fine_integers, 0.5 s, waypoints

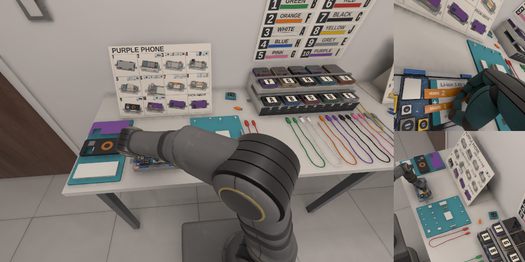R 377 248 25, -1 13 -99, 71 -70 -10, 0, tips 15 32 90, 16 42 90, 5 36 60. Base. Head -5 48. Camera 17 152 556, 67 -6 -74, -9 -100 0
37679,24842,2548,-27784,-11625,-585,0,1459,3239,8965,1639,4172,9010,493,3612,6037,0,0,0,-864,8380

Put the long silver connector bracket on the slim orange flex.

38209,22929,3935,-27513,-12221,-472,1228,1353,1979,9150,1353,5900,9181,493,3612,6237,6,-15,1,-884,8375
